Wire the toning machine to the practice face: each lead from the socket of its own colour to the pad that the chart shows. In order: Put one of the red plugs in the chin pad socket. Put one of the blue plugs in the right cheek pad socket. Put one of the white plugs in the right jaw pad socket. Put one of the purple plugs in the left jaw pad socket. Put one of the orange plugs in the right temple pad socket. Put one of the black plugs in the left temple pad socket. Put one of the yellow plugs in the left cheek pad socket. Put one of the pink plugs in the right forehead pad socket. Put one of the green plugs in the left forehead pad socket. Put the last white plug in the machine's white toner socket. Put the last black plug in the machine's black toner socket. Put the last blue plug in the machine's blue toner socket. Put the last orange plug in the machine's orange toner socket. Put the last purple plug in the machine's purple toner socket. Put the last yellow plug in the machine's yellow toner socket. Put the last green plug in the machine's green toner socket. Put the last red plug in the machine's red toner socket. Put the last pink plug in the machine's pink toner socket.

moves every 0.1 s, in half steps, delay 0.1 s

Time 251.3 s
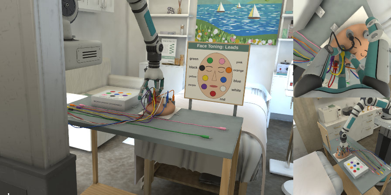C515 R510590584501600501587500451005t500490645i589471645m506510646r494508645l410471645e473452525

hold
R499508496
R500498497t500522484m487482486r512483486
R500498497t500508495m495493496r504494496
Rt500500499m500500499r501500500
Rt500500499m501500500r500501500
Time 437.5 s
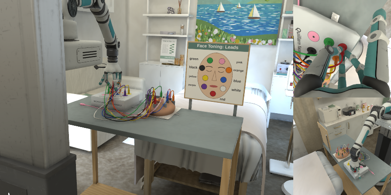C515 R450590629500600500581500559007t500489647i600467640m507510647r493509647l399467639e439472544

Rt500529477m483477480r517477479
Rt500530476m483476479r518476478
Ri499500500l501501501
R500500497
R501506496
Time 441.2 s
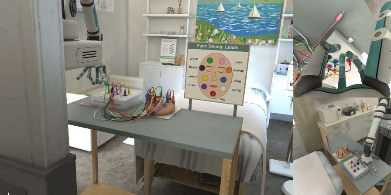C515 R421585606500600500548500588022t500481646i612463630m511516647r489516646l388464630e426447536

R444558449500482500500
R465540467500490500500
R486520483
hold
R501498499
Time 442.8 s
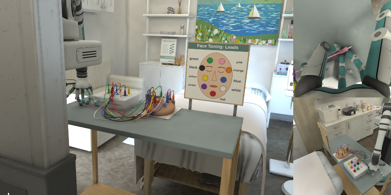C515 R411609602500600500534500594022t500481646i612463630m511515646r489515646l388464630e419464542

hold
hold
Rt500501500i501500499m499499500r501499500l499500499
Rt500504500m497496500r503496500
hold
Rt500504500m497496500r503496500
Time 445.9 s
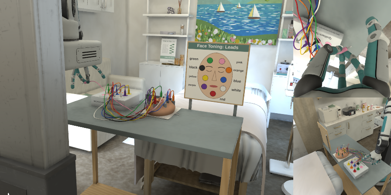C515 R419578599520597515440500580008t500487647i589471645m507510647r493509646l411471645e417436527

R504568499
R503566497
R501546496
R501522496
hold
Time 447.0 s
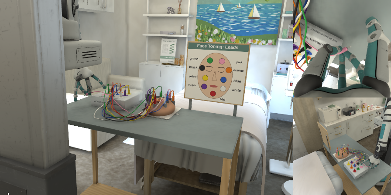C515 R420594600521597515439501579009t500487647i589471645m507510647r493509646l411471645e416448535

R504514501i503499499l497499499
R506516500i504499498m497496497r501498499l497499498
R507518501i504499498l497499498
R506516503m498496498l497499498
Ri503499498r502497498l497499499
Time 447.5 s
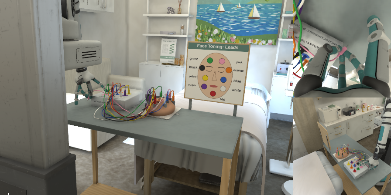C515 R421598600521597515439501579009t500486646i593470643m507510646r493509646l407470643e417452537

Rt500505498m497496498r502497499l498499499
hold
hold
R496484493t500506497i501499499m496495497r503497498l498500499
R488462489t500509495i499500501m494493495r504494496l501500500
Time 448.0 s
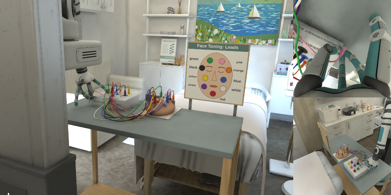C515 R421598600521597515439500579008t500487647i596469641m508510647r494509646l404469642e416451536

R486428486t500510494i497501502m494492494r505494495l503501502
R488402486i495502503r505493495l505502502
R497394492500504500500i495502503m494492495r505494496l504502502
R507404498499512501500l503501502
R523438508496534507500
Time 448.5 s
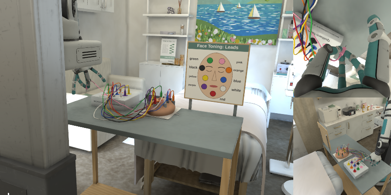C515 R418577598521597516441500580007t500488646i591470644m507510646r493508646l409471644e417434526

R540470513495558511500
R551490519495576514500
R557496519496586516500
R558498517500588517500
R558498517503588517500
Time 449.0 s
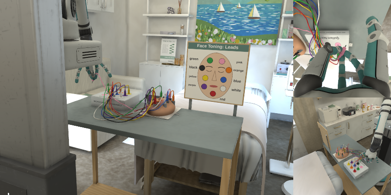C515 R430571603513599500500500600007t500488646i590471645m507510647r493508646l410471645e427438530

R557500516505584515500t500509495i499500500r506494495
R551508513506574514500
R537532508504552510500
R521554504503530506500
R508556500
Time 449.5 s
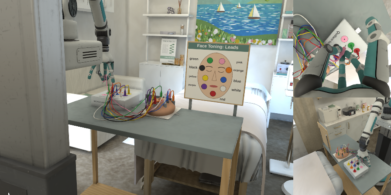C515 R442576607500600499561500580007t500488646i589471645m507510647r494508646l410471645e436444534

R501542499503502500500
R500522497
hold
R503498497500500500500
hold
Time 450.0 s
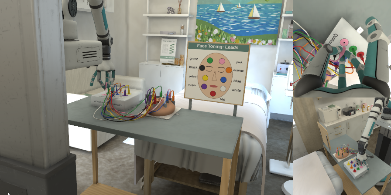C515 R443584607500600500563500578007t500488646i589471645m507510647r494508646l410471645e436448536

hold
R500510494m495492495r504494496
R501520493t500508496m495493496r504495497
R501522493t500507496m495494496
R503516494t500506497m496494496r503496497
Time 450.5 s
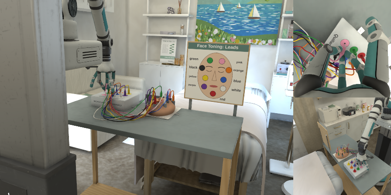C515 R443588606500600500563500578008t500488646i589471645m507510647r494509646l410471645e436450537

R501512496r503496497
R501508499
R496504501t500506497i501500500m496495497
R493500504i501500499l499500499
R490498507i502500499r503497498
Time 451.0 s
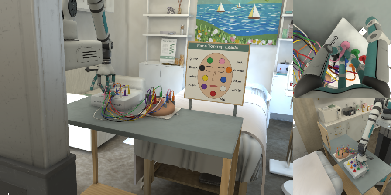C515 R442590607500600500563500578008t500487646i590471645m507510647r493508646l410471645e436452538

R490500507t500505497
R493500504i502499499l499499499
hold
Rl499500499
hold
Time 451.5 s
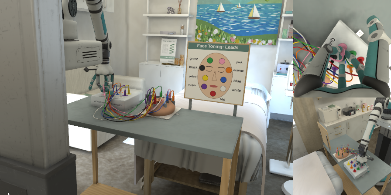C515 R441590608500600500563500578007t500488646i592470644m506510647r494508646l408470644e435453538

Rt500507497i502499499m497494497r503497498l498500499
R501502499t500509495i501500500m495492495r505494496l499500500
R504508499t500511494i499500501m494490494r505493495l501500501
R504510499t500512493i497501501m493489493r506492494l503501502
R503512497t500513492i497501501m493488492r507492493
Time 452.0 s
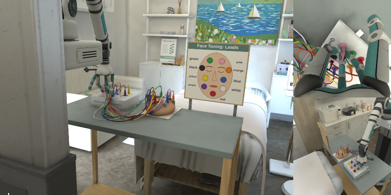C515 R441591609500600500563500578006t500488646i592470644m506510646r494507645l408470644e435454538

Rt500514492i498501501m492488492r507491494l503501501
hold
hold
R501498499r507491493
hold
hold
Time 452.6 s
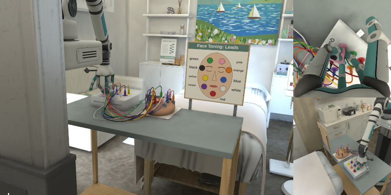C515 R441591609500600500563500578006t500489646i590471645m506510647r494507645l410471644e435454539

hold
R500498497
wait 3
Ri499500500l501500501
Rt500512493i502499499m494489493r506493494l498499499
Rt500504497i512496493m498495496r501499498l488496494
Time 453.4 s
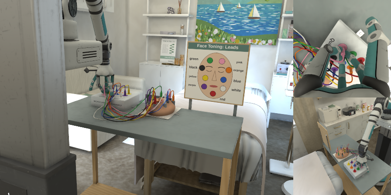C515 R441591608500600500563500578006t500488646i590470644m506510647r494507645l409470644e435454539

Rt500497500i517494490m502501499r497504501l484495490
Rt500495501i517495489m503503500r496506502l481494486
Rt500495501i512496490m504503500r496506501l488496491
Rr497505501l492498493
Rt500499500i504499496m501501500r498504501l497499497
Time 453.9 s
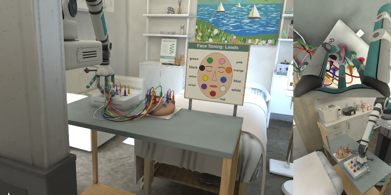C515 R441591609500600500563500578018t500483647i608465633m510513646r490513646l389464630e435454539

Ri502499498
R500494497t500501500
R499492499
R499492499
Ri504499496r501500500
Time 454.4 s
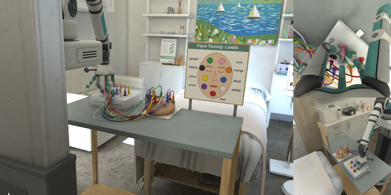C515 R440590609500600500563500578019t500484647i608465634m510514646r489515647l387463629e435453538

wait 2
Rt500502500i505499496m499499500r502498500
Rt500505500m497497500r503496500
Rt500505500m497497500r503495499
Rt500505500i503499497m497496500r504495499
Rt500500499m497496500r504496500
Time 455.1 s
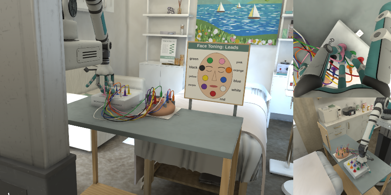C515 R440590609500600500563500578011t500488647i611464631m508512647r492511647l387463629e435453538

Rt500501499m500499500r501499500
Rt500508497i501500499m497495497r503496497l502500502
Rt500513494i498500502m494492494r506493494l504501504
Rt500516492i495501504m492490493r508491493l506502505
Rt500515491i493502506l506502505
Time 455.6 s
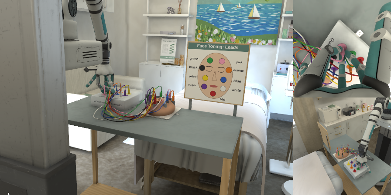C515 R440590609500600500563500578007t500489647i609465632m507510647r493509647l390464631e435453538

Ri494502505l506502505
Ri494502505l506502505
Rm493489493r507490493l506502504
Rl506502504
Rt500518489m491486490r509487491l506502504
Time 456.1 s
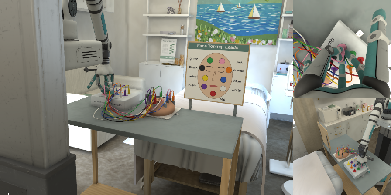C515 R440590609500600500563500578007t500490647i601467639m507510647r493509646l399467639e435453538

R501498496t500527480i501500500m485479483r515481483l506502504
Rt500531475m483476479r517478479l506502503
R501498496i499500500
R501498496l503501502
R501504496r516478480l504501502
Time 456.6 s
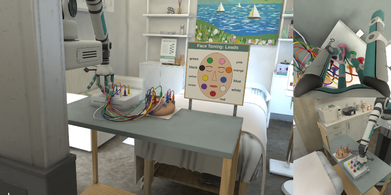C515 R440590608500600500563500578006t500491646i598468641m507510647r494509646l407470643e435453538

R500510494
R501518493
R501524493
R501528490
R501532490
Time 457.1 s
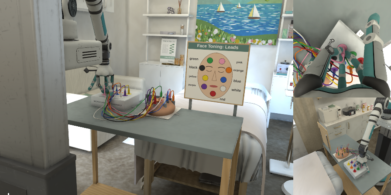C515 R441591608500600501563499578005t500491646i595469643m507510647r494509646l411471645e435454539

R500528492
hold
hold
R500510494
R500500497t500529477i504499497
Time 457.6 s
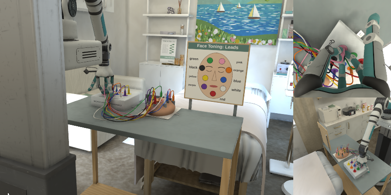C515 R440592608500600501563499578005t500491646i595469643m506510646r494508646l411471645e435455539

R500498497t500521484i507498495m488482486r511484487l494499497
Rt500505495i514496490m497495495r503497496l485496491
Rt500492500i513496491m504504500r496506501l483495489
Rt500491500i515495487m505505500r495508501
Rt500491501i509497492m505505501r495508501l490496492
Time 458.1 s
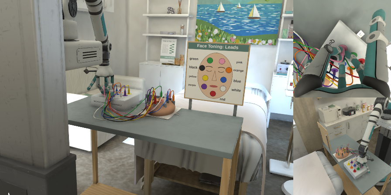C515 R440592608500600500563500578015t500484646i607465634m509513646r491512646l395466636e435454539

Rt500496501m503503501r496506501l493497494
Rt500500501m501501501r498504501l494498495
R501494499t500501500
R501476499m499500500
R503452497
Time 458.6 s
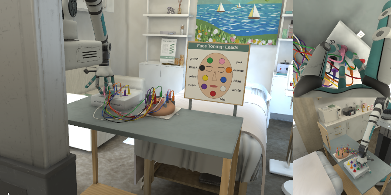C515 R440591608500600500563500578024t500481647i613463629m512516647r487517647l388463629e435453538

R500422494r500500501
R497400486r501499500
R482402458r501498500
R467418424t500498500m501501500r500500499
R457436400t500494501m503504500r498503500
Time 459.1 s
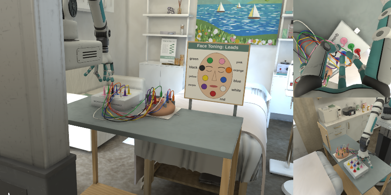C515 R436568600500600501563499578024t500481646i613463629m511516647r488517647l387463629e433433526

R454446389t500491500m505507500r495506500
R453450388t500490500m507509500r494508500
R455452393t500489500m507509500r493509500
R464462416t500489500m507510500r493510500
R478476445t500489500m507510500r493510500
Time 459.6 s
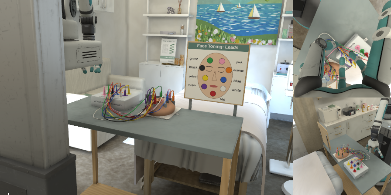C515 R425556574500600501563499578049t500467647i613463629m519526647r481526647l387463629e427415506

R490490473t500489500m507510500r493510500
Rt500489500m507509500r493509500
R501498499t500491500m506508500r494508500
Rt500494500
hold
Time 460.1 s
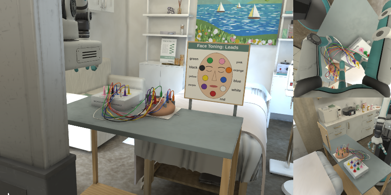C515 R423554569500600500563500578084t500450647i613463629m529540647r471540647l387463629e427413503

hold
hold
hold
hold
hold
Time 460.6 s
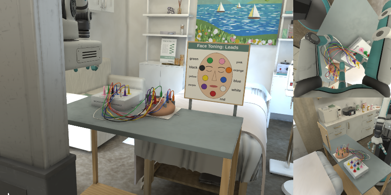C515 R423554569500600500563500578086t500449647i613463629m530541647r470541647l387463629e427413503

hold
hold
hold
hold
hold
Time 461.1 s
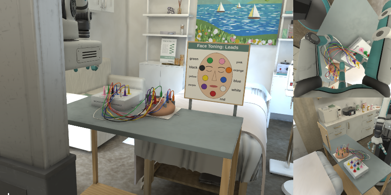C515 R423554569500600500563500578086t500449647i613463629m530541647r470541647l387463629e427413503

done
